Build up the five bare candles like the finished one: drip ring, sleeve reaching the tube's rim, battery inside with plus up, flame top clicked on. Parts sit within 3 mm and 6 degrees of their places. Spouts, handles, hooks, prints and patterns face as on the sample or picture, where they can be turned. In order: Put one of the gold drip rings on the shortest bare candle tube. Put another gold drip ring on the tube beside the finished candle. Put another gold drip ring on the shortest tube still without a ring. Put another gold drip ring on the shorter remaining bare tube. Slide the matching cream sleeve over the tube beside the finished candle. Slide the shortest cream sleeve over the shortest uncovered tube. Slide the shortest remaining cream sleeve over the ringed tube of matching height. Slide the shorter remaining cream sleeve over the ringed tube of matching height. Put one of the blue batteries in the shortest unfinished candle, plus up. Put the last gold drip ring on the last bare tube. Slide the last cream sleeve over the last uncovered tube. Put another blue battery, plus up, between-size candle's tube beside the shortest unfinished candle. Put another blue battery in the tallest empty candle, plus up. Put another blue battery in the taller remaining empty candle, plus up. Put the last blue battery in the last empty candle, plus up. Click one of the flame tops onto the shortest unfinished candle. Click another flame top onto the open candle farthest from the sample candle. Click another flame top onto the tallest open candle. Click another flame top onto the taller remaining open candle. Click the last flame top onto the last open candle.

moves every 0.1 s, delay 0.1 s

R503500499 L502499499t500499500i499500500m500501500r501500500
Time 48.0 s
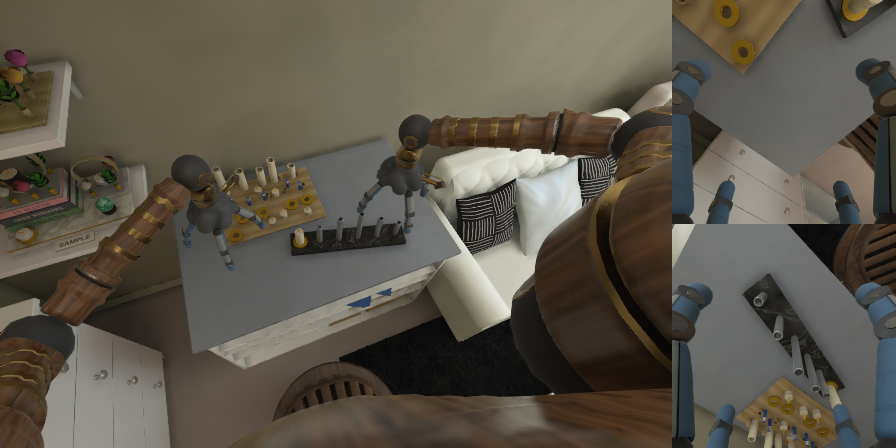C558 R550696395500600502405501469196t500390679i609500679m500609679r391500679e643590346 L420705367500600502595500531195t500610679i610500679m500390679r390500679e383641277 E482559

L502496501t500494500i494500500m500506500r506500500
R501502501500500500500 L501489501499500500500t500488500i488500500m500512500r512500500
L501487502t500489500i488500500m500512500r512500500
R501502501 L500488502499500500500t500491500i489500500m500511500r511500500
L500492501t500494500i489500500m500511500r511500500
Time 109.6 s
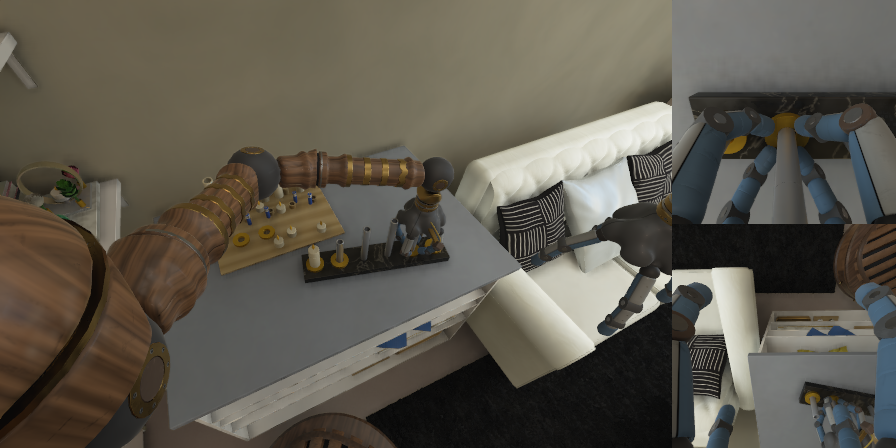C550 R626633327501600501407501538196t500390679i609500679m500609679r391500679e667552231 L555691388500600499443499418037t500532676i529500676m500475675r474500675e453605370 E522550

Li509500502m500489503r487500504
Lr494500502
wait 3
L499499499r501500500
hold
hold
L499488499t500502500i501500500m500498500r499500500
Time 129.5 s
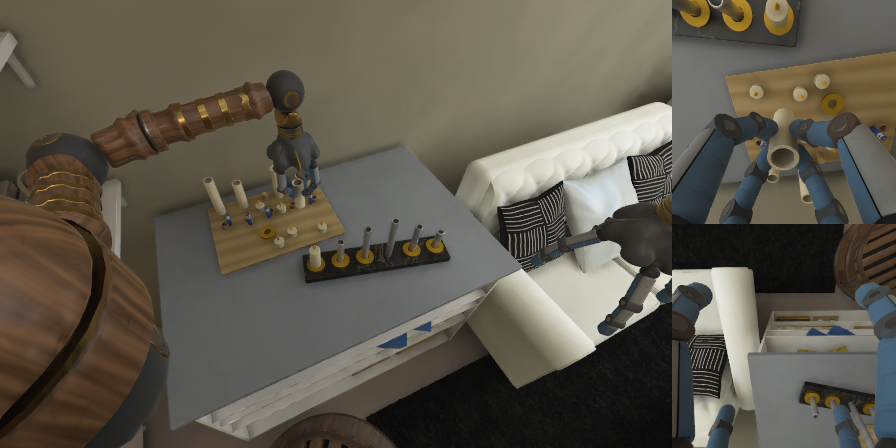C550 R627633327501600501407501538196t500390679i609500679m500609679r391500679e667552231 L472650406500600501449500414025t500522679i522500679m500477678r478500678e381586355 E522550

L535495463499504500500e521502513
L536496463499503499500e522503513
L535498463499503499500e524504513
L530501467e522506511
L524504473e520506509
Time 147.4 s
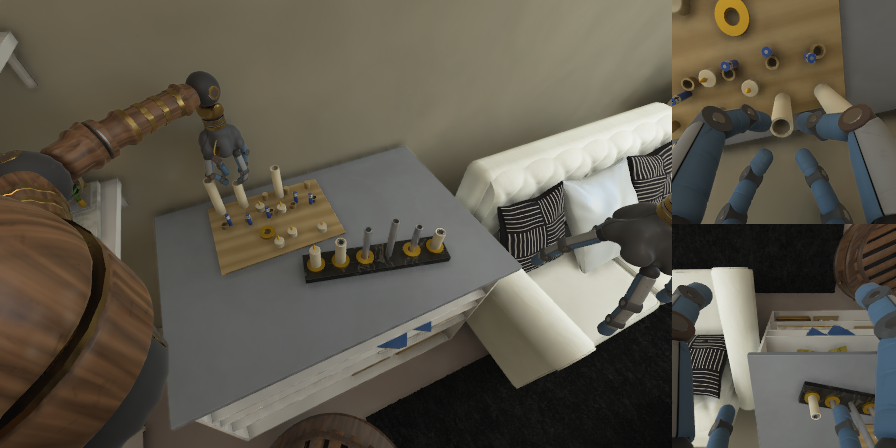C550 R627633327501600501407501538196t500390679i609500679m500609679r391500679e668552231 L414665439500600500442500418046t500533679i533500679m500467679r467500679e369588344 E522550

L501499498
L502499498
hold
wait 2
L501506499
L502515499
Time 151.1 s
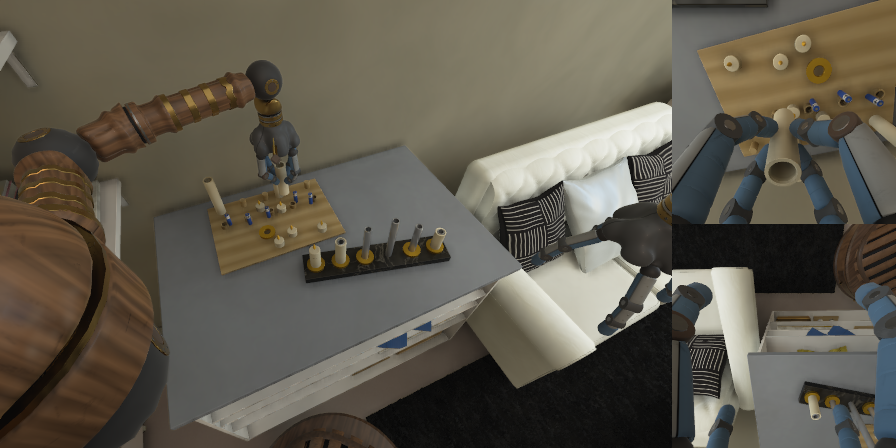C550 R627633327501600501407501538196t500390679i609500679m500609679r391500679e667552231 L459651422500600500442500418025t500522678i523500679m500478678r478500679e379583354 E522550

L547490482e527496518
L547489482e529497518
L546489481e532499518
L546488481e532496517
L547489482
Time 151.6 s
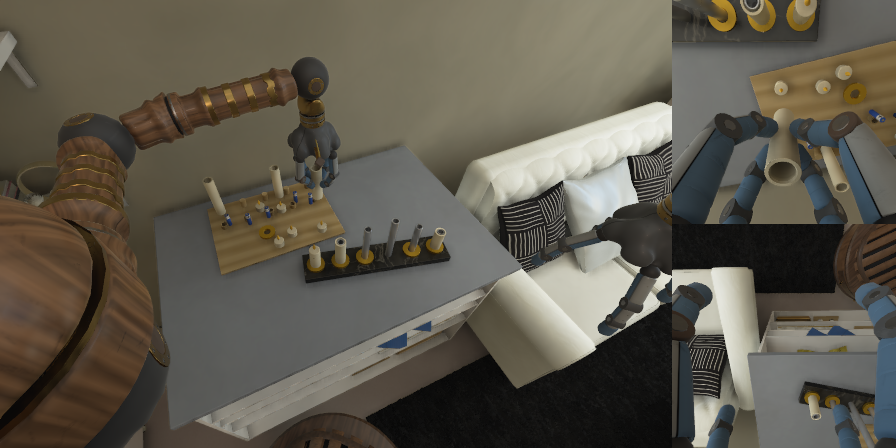C550 R627633327501600501407501538196t500390679i609500679m500609679r391500679e667552230 L486646412500600500442500418025t500522678i523500679m500478678r478500679e393582363 E522550

L547489482
L546490481m499516492r518502491e538496515
L546489482e539494514
L546489482e542495513
L546490481e542496511
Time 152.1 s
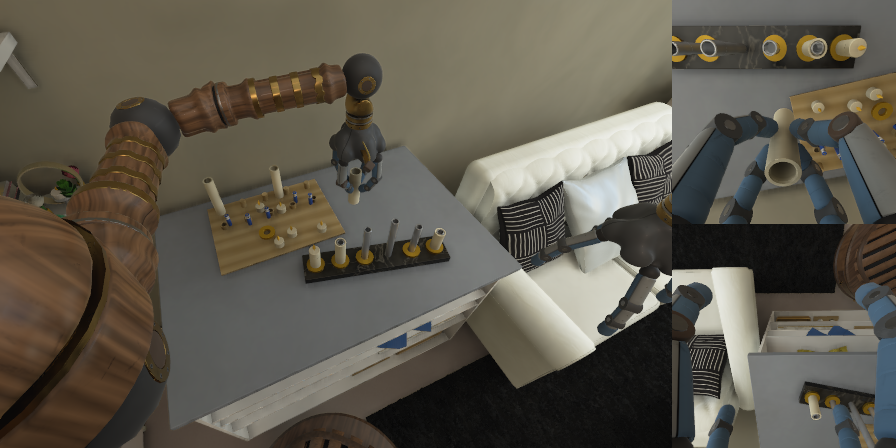C550 R626633327501600501407501538196t500390679i609500679m500609679r391500679e667552230 L515639402500600500442500418025t500522678i523500679m500478678r478500679e417578373 E522550

L546490481e542496509
L546490482e546494508
L546492482
L546498482
L543506483e543503501
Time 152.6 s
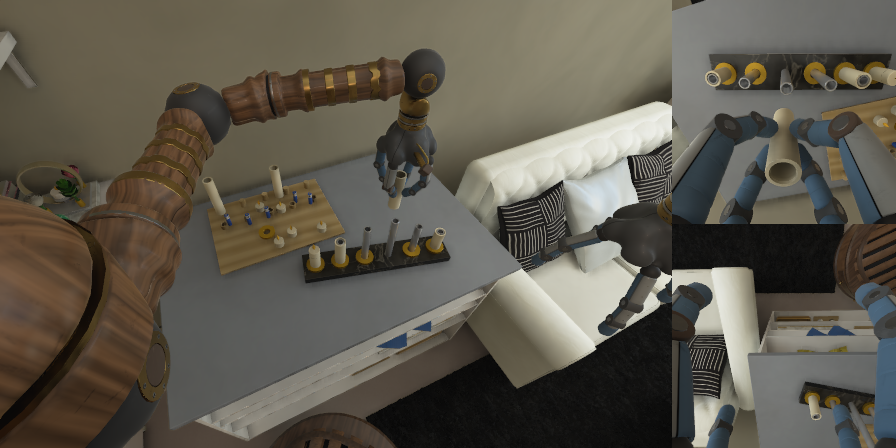C550 R626633327501600501407501538196t500390679i609500679m500609679r391500679e667551230 L539635393499600500442499418025t500522678i523500679m500478678r478500679e436575376 E522550

L532516487
L520523491
L509522495
L501514498
L499506499
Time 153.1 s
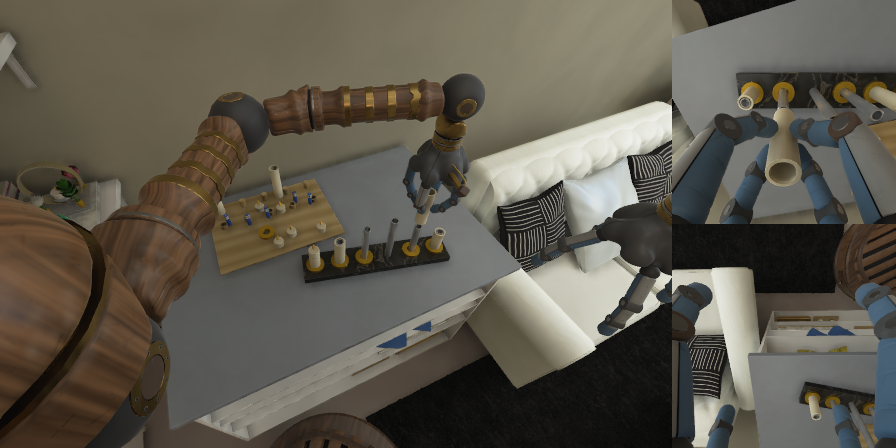C550 R626633327501600501407501538196t500390679i609500679m500609679r391500679e666551231 L555644387499600500442500418025t500522678i523500679m500478678r478500679e451580376 E522550

hold
L499499499
hold
hold
hold
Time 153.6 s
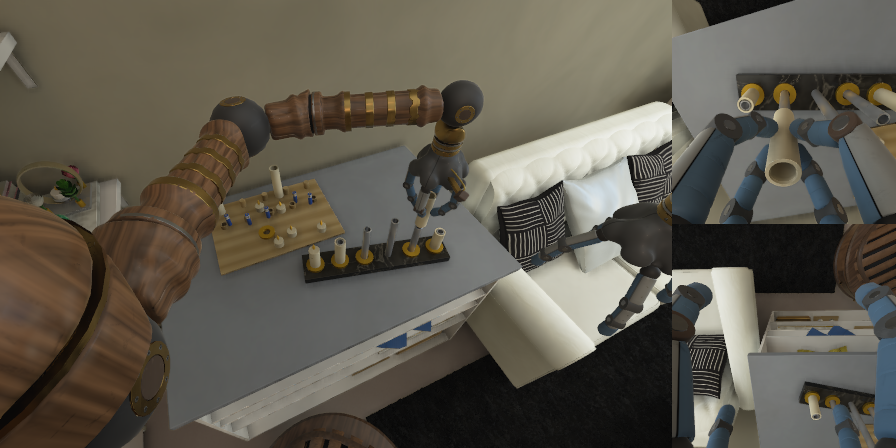C550 R626633327501600501407501538196t500390679i609500679m500609679r391500679e667552230 L555646386500600500442500418025t500522678i523500679m500478678r478500679e451581376 E522550

L497499500
L496499500
hold
L498499500i481501490
hold
hold
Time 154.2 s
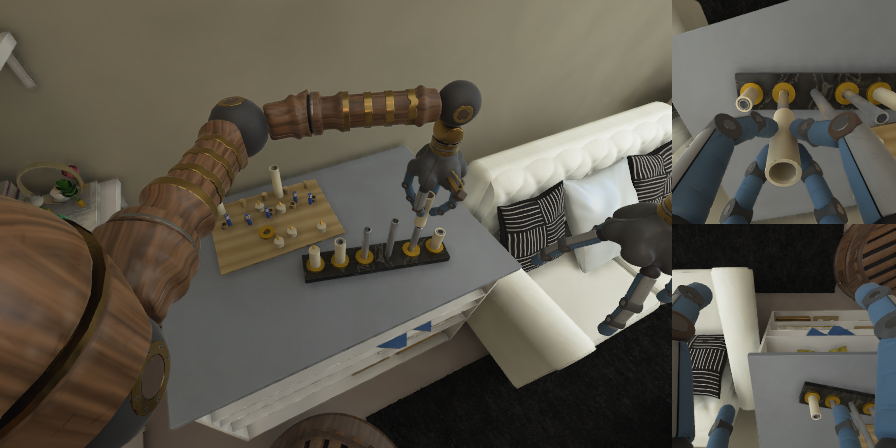C550 R626633327501600501407501538196t500390679i609500679m500609679r391500679e667551230 L555646387500600500442500418025t500522678i523500679m500478678r478500679e450582376 E522550

L499504499
L499509499
L499509499e503504499
L499508499e505500500
L499510499e502505499
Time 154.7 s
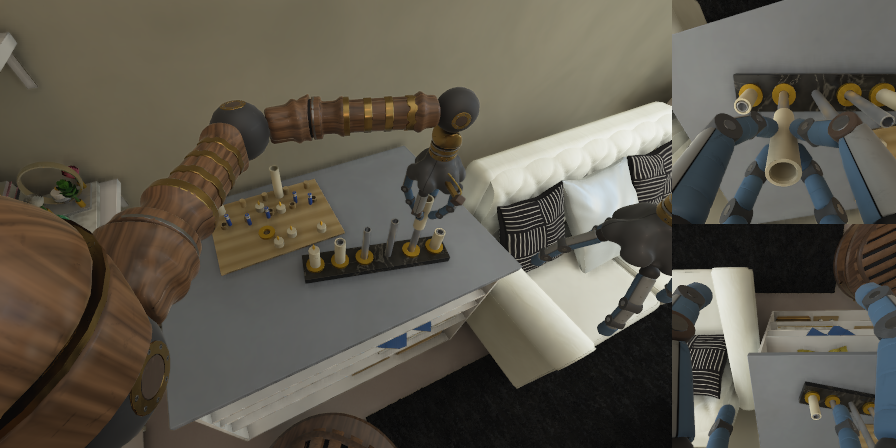C550 R626633327501600501407501538196t500390679i609500679m500609679r391500679e667552230 L555650387500600500442500418025t500522678i523500679m500478678r478500679e451583376 E522550

L498514499e503509499
L498523499
L498532500
L499536500
L499536499e503519495
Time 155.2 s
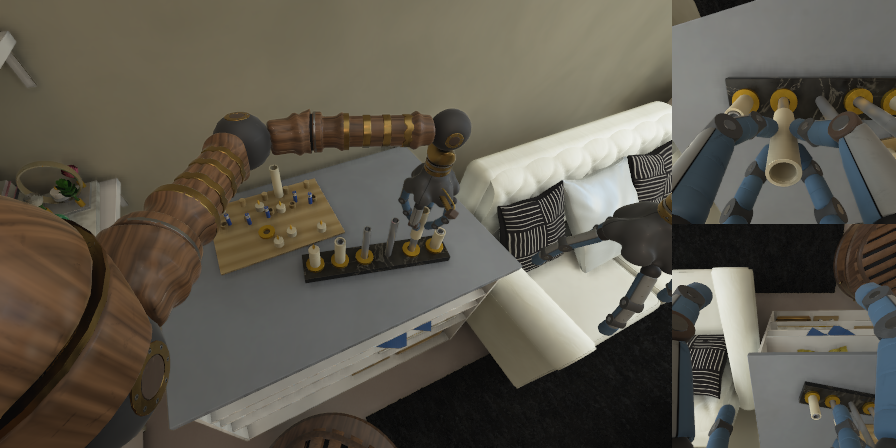C550 R626632327501600501407501538196t500390679i609500679m500609679r391500679e667551230 L555662387500600500442500418025t500522678i523500679m500478678r478500679e450588375 E522550

L499530499e504514496
L498522499t500491496i486501493m500512494r514501493e504511497
L498515498t500497499i495500498m500504498r505500498
L499508499t500501500i501500500m500499500r499500500
L499503500i501500500m500499500r499500500
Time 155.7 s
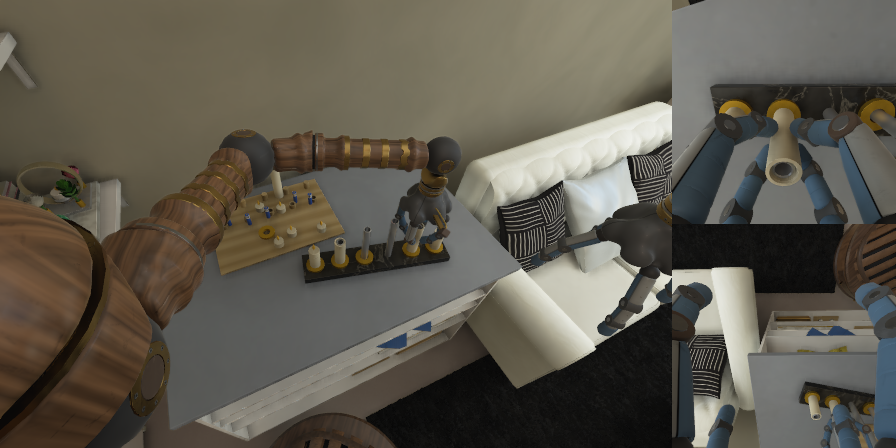C550 R626633327501600501407501538196t500390679i609500679m500609679r391500679e667552230 L555677386500600500442500418026t500523679i523500679m500477678r478500680e451596373 E522550

Lt500502500i502500500m500498500r498500500
Lt500502499i502500499m500498499r498500499
Lt500506499i506500499m500494499r493500499
Li506500499m500494500r493500499
L498497499t500502500i503500500m500497501r496500500
L498489499t500503501i504500501m500496501r496500501
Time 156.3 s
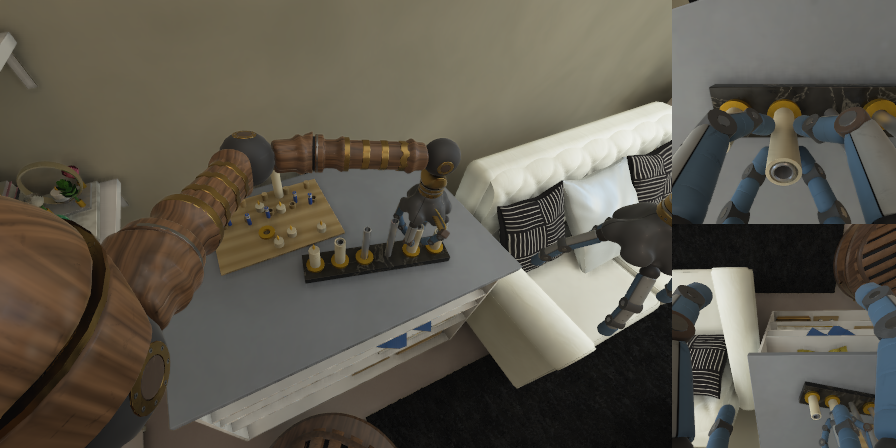C550 R626633327501600501407501538196t500390679i609500679m500609679r391500679e667552230 L555677387500600500442500418038t500529678i529500678m500472678r471500678e451597373 E522550

L499477500t500503501
L499463500r498500500e503481505
L497454500i501500500e501475506
L492452503e497476505
L484457507e491479504
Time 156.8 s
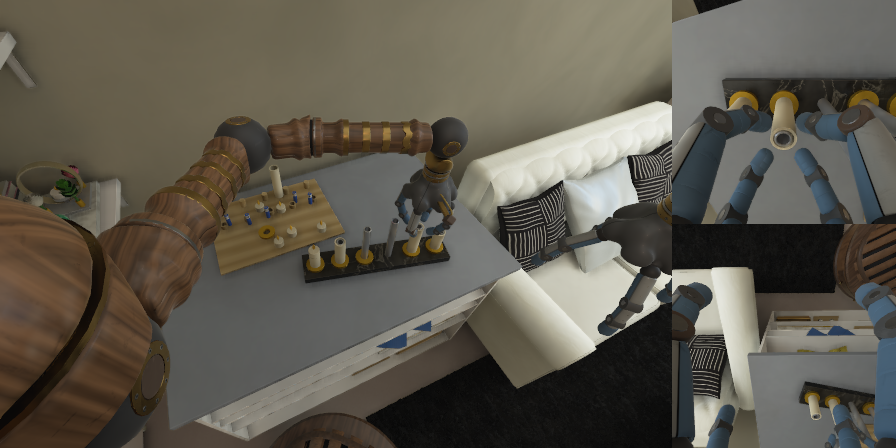C550 R626633327501600501407501538196t500390679i609500679m500609679r391500679e667551230 L554662387500600500442500418045t500533679i532500679m500468679r468500679e450589375 E522550

L471470515e480485503
L460484523e470493501
L454494526e466498499
L454499526e466500497
L455501525e469501496
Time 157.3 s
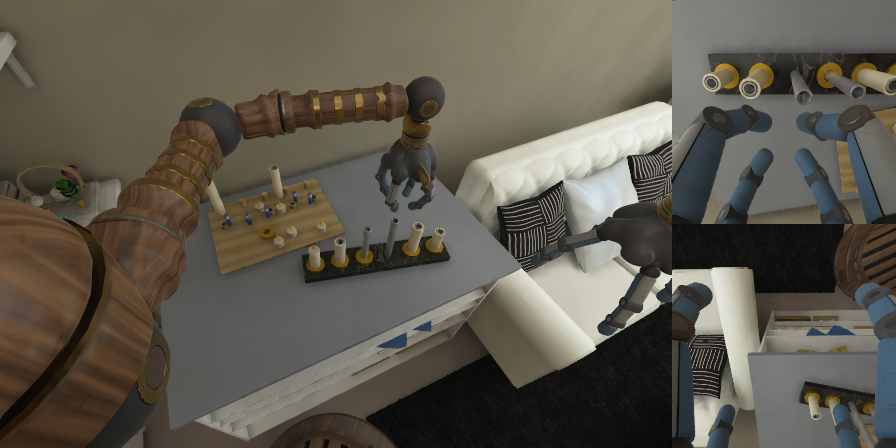C550 R626633327501600501407501538196t500390679i609500679m500609679r391500679e667551230 L535648398501600500442500418045t500533679i532500679m500468679r468500679e431582375 E522550

L455502525e470501495
L454503525e470501494
L454503525e471501493
L454502525e474501493
L455502525e477501493
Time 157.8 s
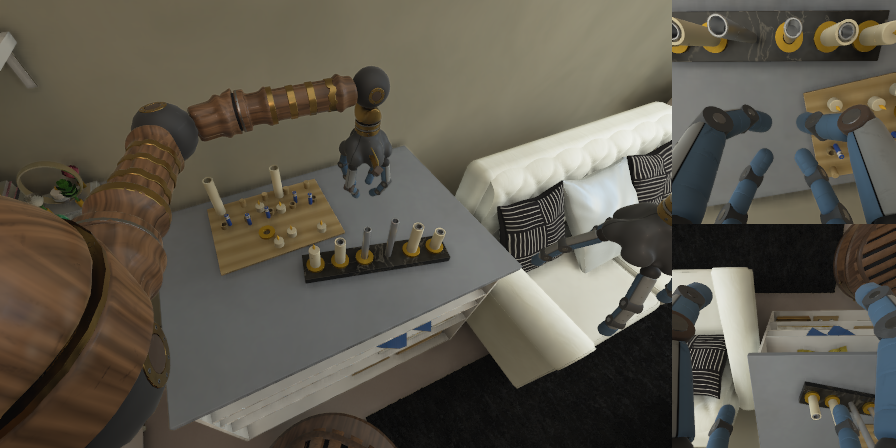C550 R626633327501600501407501538196t500390679i609500679m500609679r391500679e667552230 L513650411501600500442500419045t500533679i532500679m500468679r468500679e415582372 E522550

L455502525e479501493
L455502525e480499493
L455503525e482500493
L455502525e483498493
L455502525
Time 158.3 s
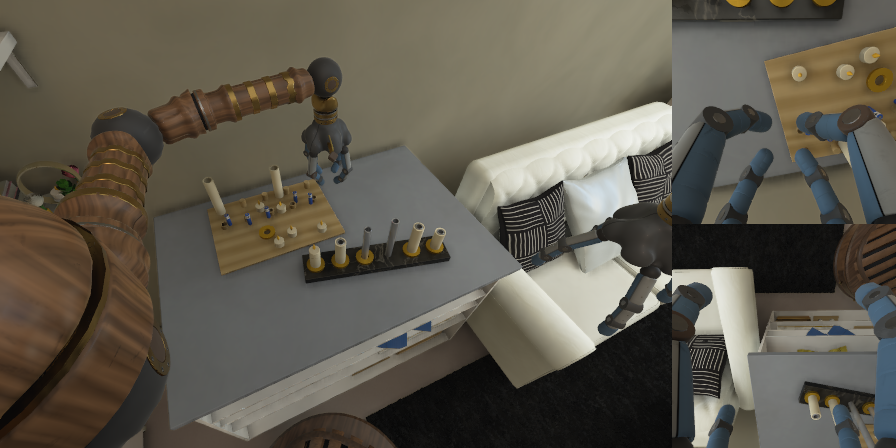C550 R627633327501600501407501538196t500390679i609500679m500609679r391500679e667552230 L488651426501600499442500419045t500533679i532500679m500468679r468500679e401582367 E522550

L455502525
L456503525e490499495
L455503525e491496496
L456503525
L457505523
